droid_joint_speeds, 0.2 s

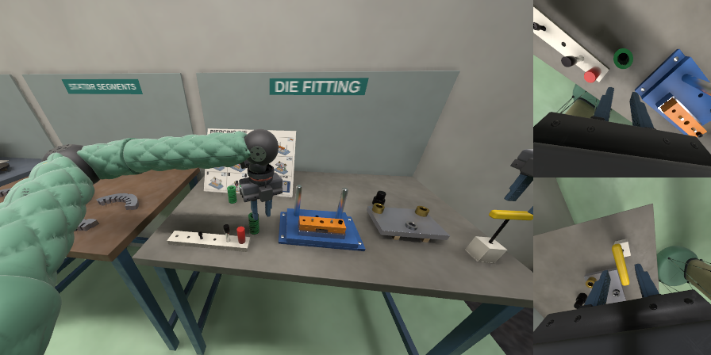R joints 110 83 -91 113 -81 106 -62, 602 -562 202, 0 0 -100, -100 -5 0, 44. L joints 94 44 -82 130 98 -96 -62, 557 94 118, 1 1 -100, 52 -86 0, 30. Torso joints 537. Base. Camera 150 11 473, 86 14 -49, 16 -99 0

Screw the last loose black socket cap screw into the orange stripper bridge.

[-0.01, 0.01, -0.01, 0.01, -0.01, -0.02, -0.01, 0.60, 0.01, 0.53, 0.00, 0.20, 0.05, 0.00, 1.57, 0.73, 0.012, 0.000, 0.000, 0.00]
